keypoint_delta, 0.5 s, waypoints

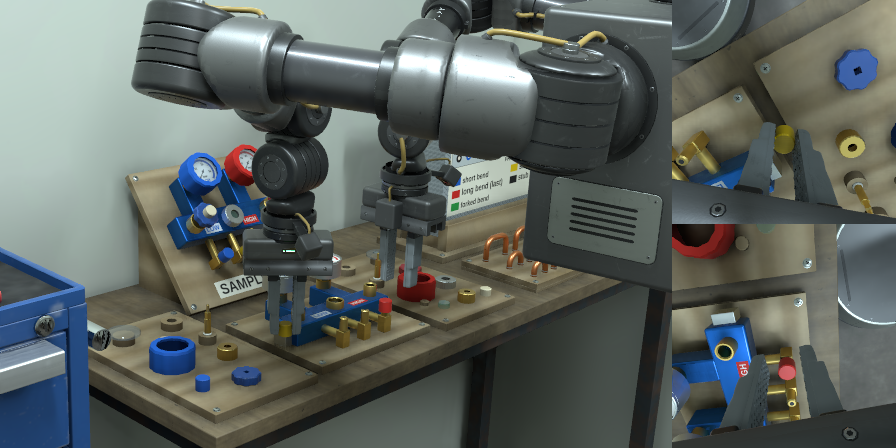R 109 518 1470, 0 100 0, 79 0 -62, 28. L -42 544 1340, 0 100 1, -99 0 -11, 17. Base. Camera 595, 1 29 96, 100 -4 0

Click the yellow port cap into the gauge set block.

R560515566494500448506500548 L580480565508500501492500499 B501500500
